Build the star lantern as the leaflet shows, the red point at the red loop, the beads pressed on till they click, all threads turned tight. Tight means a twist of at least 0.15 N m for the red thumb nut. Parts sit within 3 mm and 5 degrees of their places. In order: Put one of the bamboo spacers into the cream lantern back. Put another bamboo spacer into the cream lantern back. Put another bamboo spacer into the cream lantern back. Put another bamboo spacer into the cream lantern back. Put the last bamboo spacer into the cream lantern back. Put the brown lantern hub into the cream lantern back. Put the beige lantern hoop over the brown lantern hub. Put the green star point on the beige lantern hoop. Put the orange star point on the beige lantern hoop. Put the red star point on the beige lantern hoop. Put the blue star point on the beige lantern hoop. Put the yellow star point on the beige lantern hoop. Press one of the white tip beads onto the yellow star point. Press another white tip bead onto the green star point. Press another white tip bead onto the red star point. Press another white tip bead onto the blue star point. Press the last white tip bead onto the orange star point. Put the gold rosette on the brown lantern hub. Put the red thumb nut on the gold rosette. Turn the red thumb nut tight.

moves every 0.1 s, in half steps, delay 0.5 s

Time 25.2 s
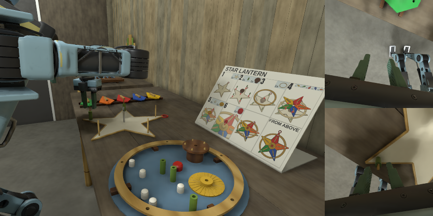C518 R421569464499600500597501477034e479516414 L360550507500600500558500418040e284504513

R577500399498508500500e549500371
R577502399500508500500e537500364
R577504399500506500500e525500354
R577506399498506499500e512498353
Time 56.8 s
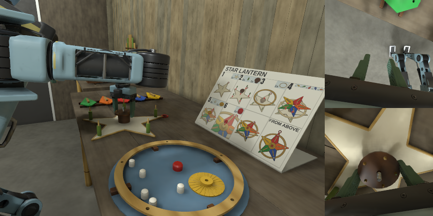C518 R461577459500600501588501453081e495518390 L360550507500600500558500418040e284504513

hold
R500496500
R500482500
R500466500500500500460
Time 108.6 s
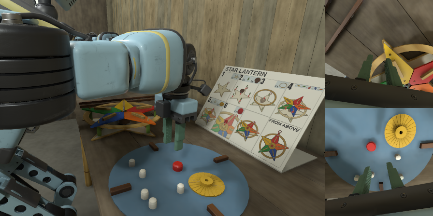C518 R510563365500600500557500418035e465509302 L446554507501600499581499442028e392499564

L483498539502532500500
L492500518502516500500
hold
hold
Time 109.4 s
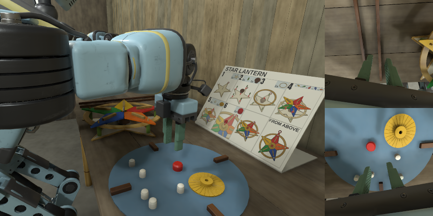C518 R510563365500600500557500418035e465509302 L434549536500600500519500402028e364503568

B473517509
B462524513
B456527515
B457526515
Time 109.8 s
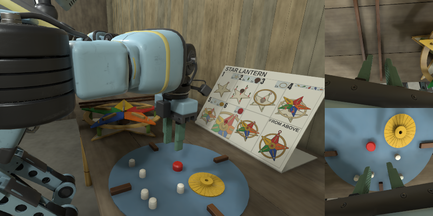C518 R510563365500600500557500418035e465509302 L434549536500600500519500402028e364503568

B464522512
B476515508
B490507503
hold
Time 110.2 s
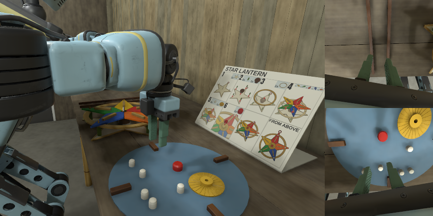C518 R497563371500600500560500420035e457509306 L416549540500600500522500402028e349503570

hold
hold
hold
hold
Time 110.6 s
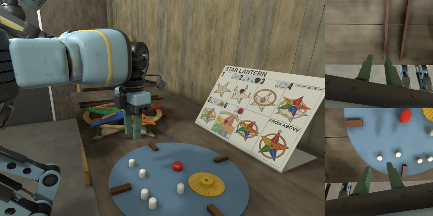C518 R482562378501600500562500422035e443509312 L395549544501600500525500403028e325503571

hold
hold
R500506498
R498516499
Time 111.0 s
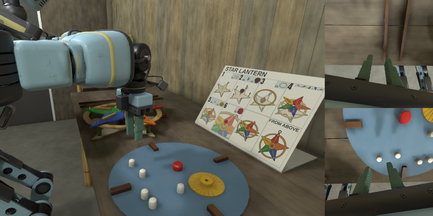C518 R484563377500600500562500422035e442509312 L397549543500600500525500403028e325503572

R495536497
R495550495
R496544493
R497530495
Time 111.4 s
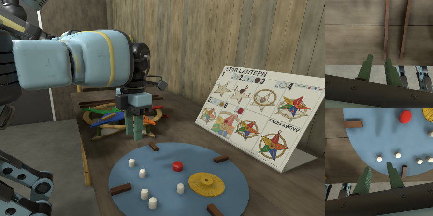C518 R483563377500600500562500422035e442509312 L396549543500600500525500403028e325503572

R498514499
hold
R500500500
hold
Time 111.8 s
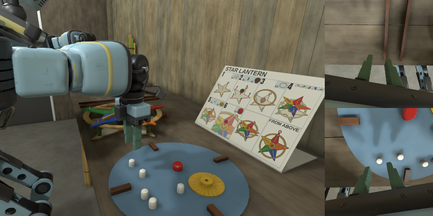C518 R482571376500600500562500422035e442510312 L396549543500600500525500403028e325503572

R500502500
R500512500
R500524500
R500534500
R500540500
R500536500
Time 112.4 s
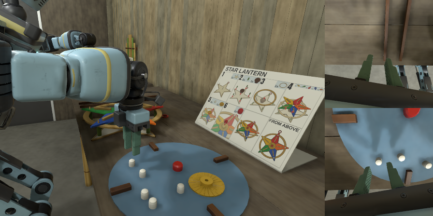C518 R482574376500600500562500422035e441511311 L396549543500600500525500403028e325503572

R498528500500500500465
R500516500
R500506500
hold
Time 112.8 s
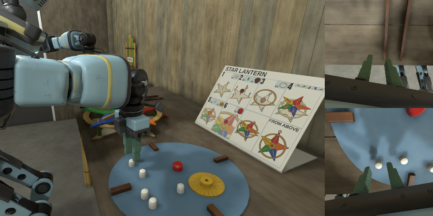C518 R482579376500600500562500422035e441512312 L396549543500600500525500403028e325503572

hold
hold
R498484511500498500500
R494470528500494500500
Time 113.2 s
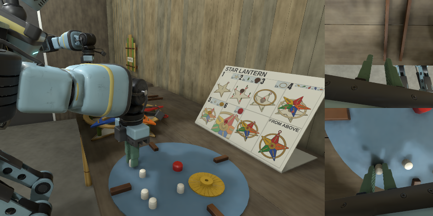C518 R482585376500600500562500422017e442514312 L396549543500600500525500403028e325503572

R488458561500488500500
R482452589500484498500e548496548
R478452606500482498500
R476458615498482500500
R474466617498482500500
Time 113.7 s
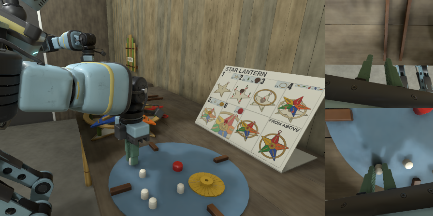C518 R482582378500600500563500422017e442513313 L396549543500600500525500403028e325503572

R477470619500482500500e561496599
R477474619502482500500e552494607
R475478619500482500500e545496611
R475480619500482500500e537498619
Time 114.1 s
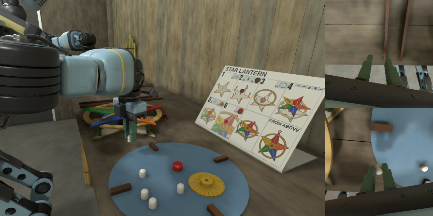C518 R478573397501600500572499430017e451513322 L396549543500600500525500403028e325503572

R475484619500482500500e528496617
R475484621502482500500e518492619
R473488621502482500500e508492621
R473490621500482498500
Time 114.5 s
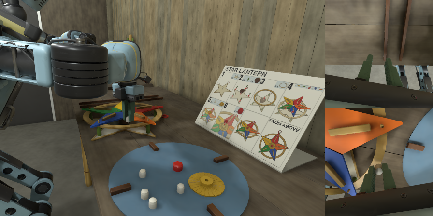C518 R472566423501600499580499441017e464513343 L396549543500600500525500403028e325503572

R475494621500482498500
R476498623502482500500
R475502621502482500500
R474508617500482500500e460494616
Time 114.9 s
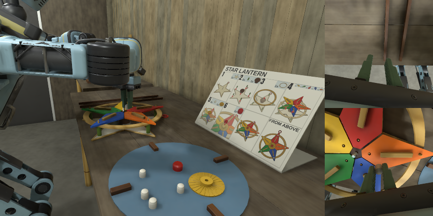C518 R466563449500600499588499452017e470512369 L396549543500600500525500403028e325503572

R477512610500484498500
R484510586501488498500
R488510554502492500500
R498506525502496500500
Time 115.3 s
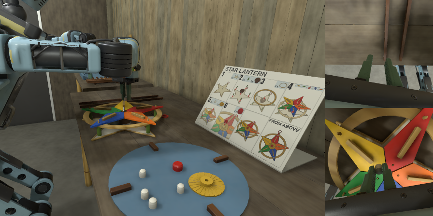C518 R461562475501600499593499464017e468511396 L396549543500600500525500403028e325503572

hold
R502500500
hold
R498502500
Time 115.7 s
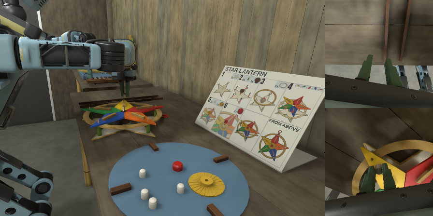C518 R456564496501600498597498474017e459511418 L396549544500600500525500403028e325503572

R492510502500500502500
R484518504502500501500
R488522503502500501500
R496520501
R500518500
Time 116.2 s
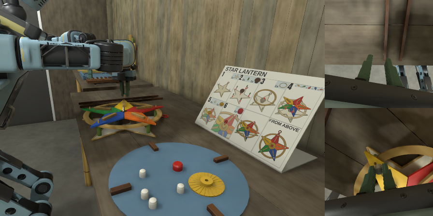C518 R456564498501600499597498475017e457511421 L396549543500600500525500403028e325503572

R500518500
R500516500
R500514500
R500518500
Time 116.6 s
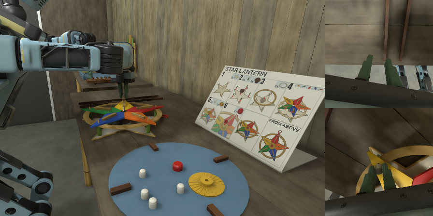C518 R453568498501600500597499475017e457513421 L396549543500600500525500403028e325503572

R500520500
R500520500
R500522500
hold
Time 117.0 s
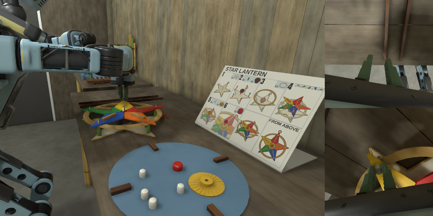C518 R453570498500600500597500475017e457515421 L396549543500600500525500403028e325503572

hold
R500514498
R500506498
R500500498
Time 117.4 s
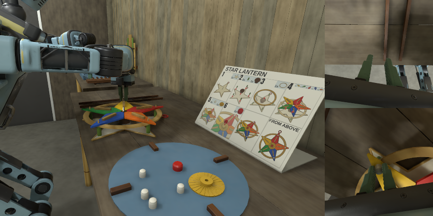C518 R453570498501600501597500475017e456515421 L396549543500600500525500403028e325503572

R500494498
R500492500
hold
R500496500
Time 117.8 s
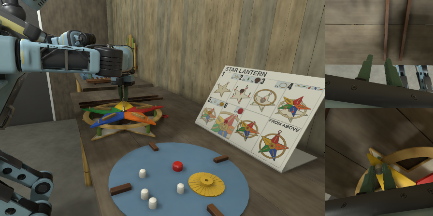C518 R453571498501600501597500475017e456515421 L396549543500600500525500403028e325503572

hold
hold
R500502500
R500506500500500500511
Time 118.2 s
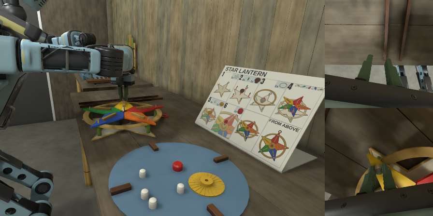C518 R453570498500600500597500475017e457515421 L396549543500600500525500403028e325503572

R500506500
hold
hold
R500498500
R500486500e500484502
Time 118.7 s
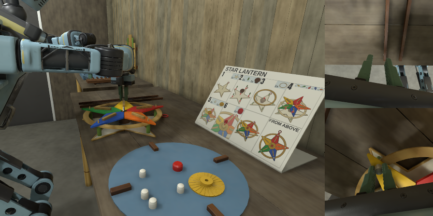C518 R453570498500600501597500475017e457515421 L396549543500600500525500403028e325503572

R501470496500502500509
R508464471500504500500
R515466441498508500500
R527476407500514500500
R532490383500518500500e549496388
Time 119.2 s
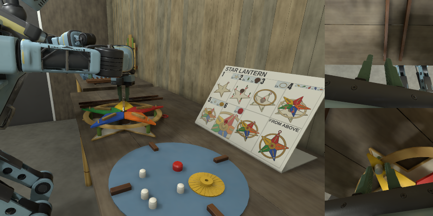C518 R453570498500600500597500475028e457515421 L396549543500600500525500403028e325503572

R535502372500518500500
R535506372498518500500
R533512373499518502500
R533514373499518502500e509506374
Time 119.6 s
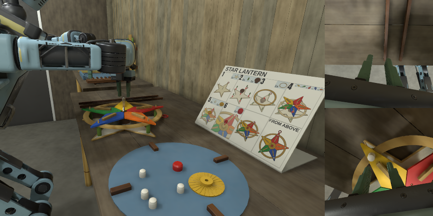C518 R456563490500600500596500471037e460511415 L396549544500600500525500403028e325503572

R535516372499518502500e498504373
R535516372498518500500e488504373
R533518373500518500500e478504374
R534518375500518500500e468500376
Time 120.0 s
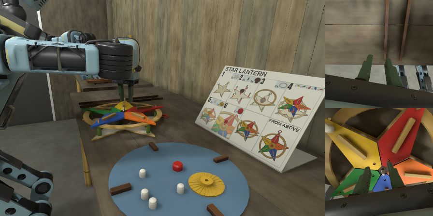C518 R463563463501600500591499458037e469512390 L396549543500600500525500403028e325503572

R534516375499516502500
R534516375499516502500
R534518375500518500500
R534516375500518500500
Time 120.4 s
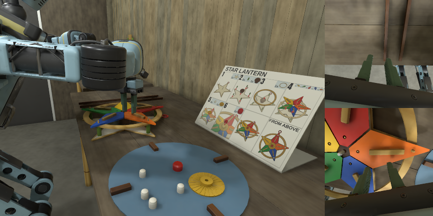C518 R471566436501600500584499447037e470513362 L396549543500600500525500403028e325503572

R534514375498518500500
R534514375498518500500
R534512377500518500500
R532508383500516500500
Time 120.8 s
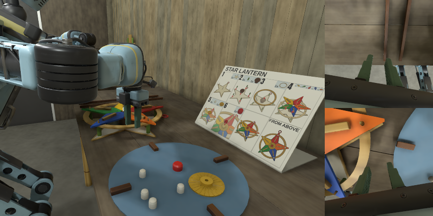C518 R478570409500600500577500436037e461513337 L396549543500600500525500403028e325503572

R526504410500512500500
R517502441500508500500
R508502471
R502500491
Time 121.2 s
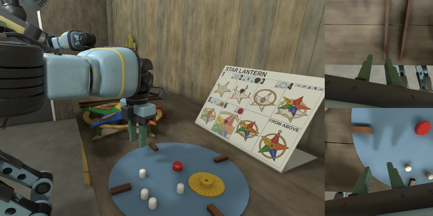C518 R486573381500600500568500426037e448513318 L396549543500600500525500403028e325503572

hold
hold
R500512500
R500524500
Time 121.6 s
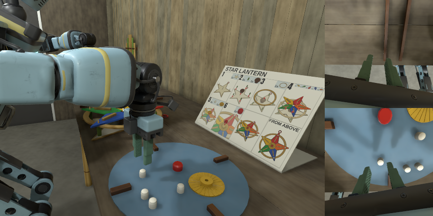C518 R491574364500600501562500421037e438511309 L396549543500600500525500403028e325503572

R500536500498502500500
R500540500
R500538500
R500528500500498500464
R500514500
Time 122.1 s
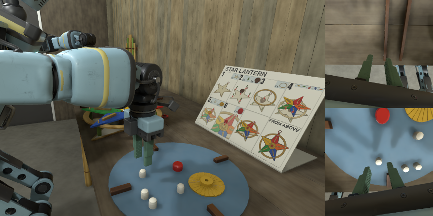C518 R491574364500600500562500421037e438511309 L396549543500600500525500403028e325503572

R500504500
hold
hold
hold
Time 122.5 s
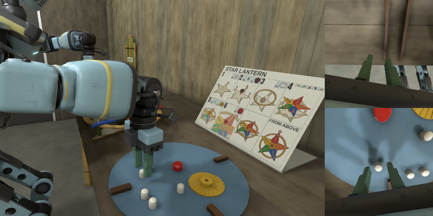C518 R491582364500600500561500421037e439513310 L396549543500600500525500403028e325503572

R491488514500502500500
R479474532500504500500e507490504
R459462561501506498500
R442456586502508500500
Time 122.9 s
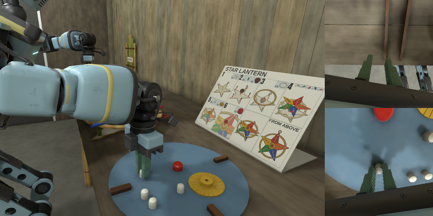C518 R491584364500600499561500421017e439513310 L396549543500600500525500403028e325503572

R433460598500508500500
R430464603500508500500
R429468605500510502500
R429472605500510502500e559504566
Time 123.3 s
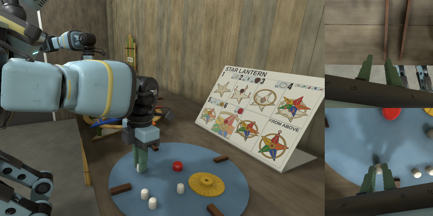C518 R488581368500600500560499420017e439512310 L396549543500600500525500403028e325503572

R429476607500510500500e564500579
R427476608500508500500e565500591
R427480606500508502500e560504607
R427482608502510500500e555504617
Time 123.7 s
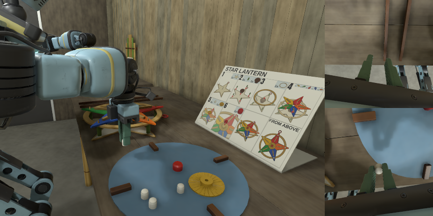C518 R473572390501600500555499416017e446512316 L396549543500600500525500403028e325503572

R427488608502510500500e547506627
R427490608502510500500e536502635
R427494608502510501500e522502643
R427498608502508501500e509504642
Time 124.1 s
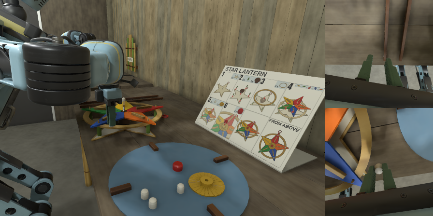C518 R457567413500600500549500413017e459513333 L396549543500600500525500403028e325503572

R427504608502508500500e497506641
R431508601502508500500e486510629
R446510577502506500500e482508597
R466510549502504500500
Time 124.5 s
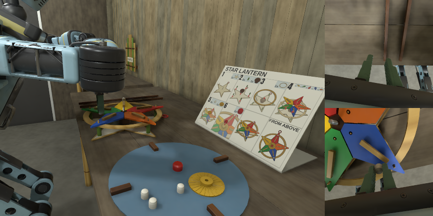C518 R441564436500600500542500409017e469514361 L396549543500600500525500403028e325503572

R485506524
R496502507500502502500
hold
hold
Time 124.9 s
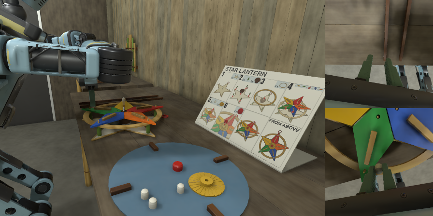C518 R426565458500600500537500407017e469515391 L396549544500600500525500403028e325503572

hold
R493502506
R487504513
R488510511
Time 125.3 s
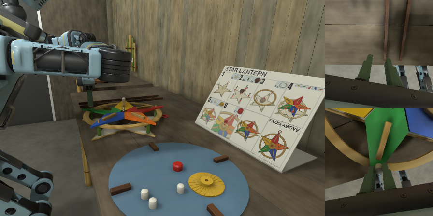C518 R423566462500600501535501406017e467516399 L396549543500600500525500403028e325503572

R497514503
R500518500
R500518500
R500516500
R500514500498500500500
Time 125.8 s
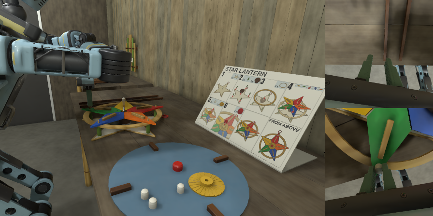C518 R422567464500600501535501406017e466516401 L396549543500600500525500403028e325503572

R500518500
R500518500
R500520500
R500522500
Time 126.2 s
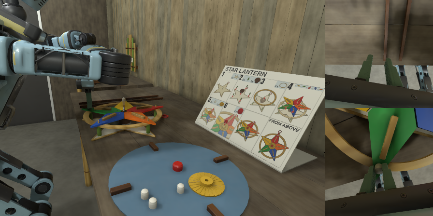C518 R421570464499600501535501406017e466518401 L396549543500600500525500403028e325503572

hold
hold
hold
R500512500
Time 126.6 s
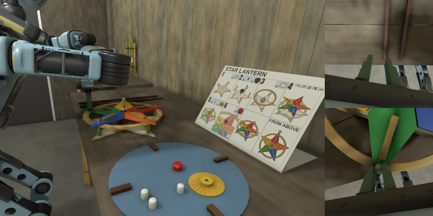C518 R421570464500600500535501406017e466518402 L396549543500600500525500403028e325503572

R500506500
R500498500
R500492500
hold
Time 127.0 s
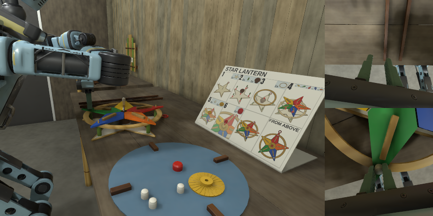C518 R421570464500600500535501406016e466519402 L396549543500600500525500403028e325503572

hold
hold
R500502500
R500506500500500500511
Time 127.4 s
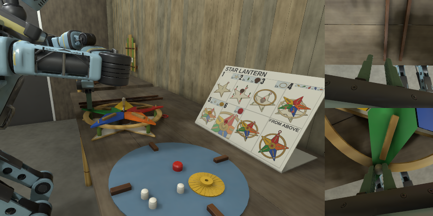C518 R421570464499600500535500406016e466519402 L396549543500600500525500403028e325503572

hold
R502502500
hold
R500498500
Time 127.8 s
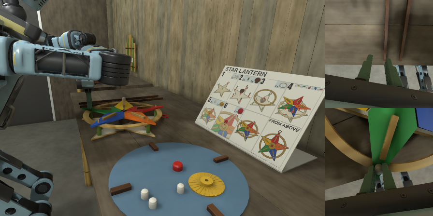C518 R421570464499600500535501406016e466518401 L396549543500600500525500403028e325503572

R500482500
R501466498500500500509
R509464487500498500500
R522470472
R546482444500496500500e520482427
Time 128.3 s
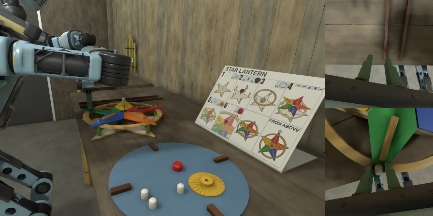C518 R421571464499600500535501406027e466519401 L396549543500600500525500403028e325503572

R567490418500494500500
R578498403500492500500
R581506399498492500500
R583510400498492500500
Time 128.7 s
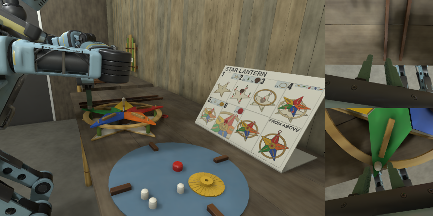C518 R422565463499600500536501407036e467516400 L396549544500600500525500403028e325503572

R583512400498492500500
R581512399498494500500e470494375
R581514400500494500500e461490382
R582514402500492498500
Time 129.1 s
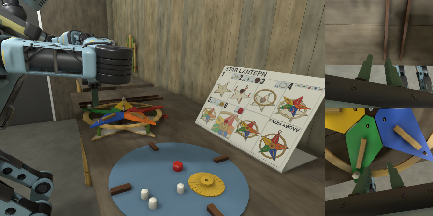C518 R435562448499600501539501408036e470514379 L396549543500600500525500403028e325503572

R581514400498492499500
R581514400500492500500
R581514400500492500500
R581514399498492500500
